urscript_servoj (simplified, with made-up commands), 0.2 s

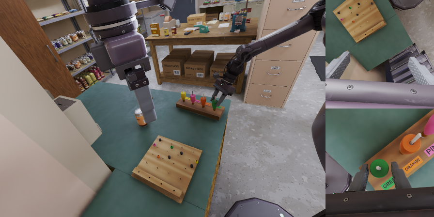R joints 78 99 -107 107 -38 12 -125, 401 -426 108, 37 34 -87, 67 -74 0, 42. L joints 159 1 -147 82 -52 75 -155, 505 86 513, 0 0 -100, -71 71 0, 110. Torso joints 832. Base. Camera 348 277 677, 38 -66 -64, -91 -37 -17
right: servoj([1.3682, 1.7331, -1.8632, 1.8667, -0.6641, 0.2045, -2.1826])
right: rq_move(157)
left: servoj([2.7790, 0.0119, -2.5597, 1.4277, -0.9148, 1.3131, -2.7047])
left: rq_move(0)
set_torso([0.832])
set_base([0.000, 0.000, 0.0000])

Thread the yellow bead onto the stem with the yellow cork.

right: servoj([1.4358, 1.8077, -1.8501, 1.9070, -0.7549, 0.2136, -2.2101])
right: rq_move(196)
left: servoj([2.7839, 0.0108, -2.5612, 1.4274, -0.9158, 1.3179, -2.7068])
set_torso([0.830])
set_base([0.000, 0.000, -0.0001])
